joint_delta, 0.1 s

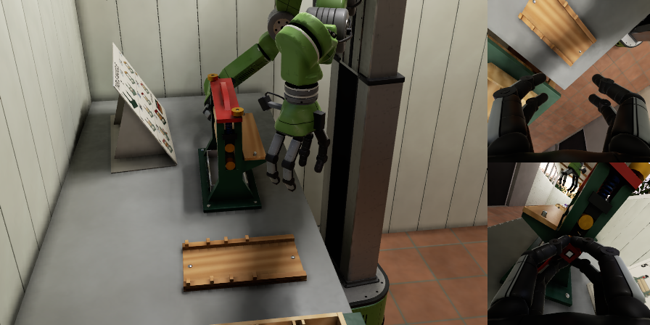R joints 16 -11 12 52 -135 118 68, 330 -13 114, 14 99 0, 82 -12 56, 0, tips 20 -4 144, 18 9 144, -18 7 145, -18 -5 145. L joints 61 -6 69 45 128 137 103, 302 587 259, 0 1 -100, -81 -58 -1, 70, tips 19 43 146, 18 -43 146, -18 -43 146, -18 43 146. Torso joints 838. Base. Camera 602 1404 763, -20 -85 -49, -97 24 -1

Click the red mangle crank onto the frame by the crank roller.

R509504497496485515489500t498521487i504467478m500466477r500533476 L500500500500500500500501t500500500i500499500m500499500r500500500 B500500500
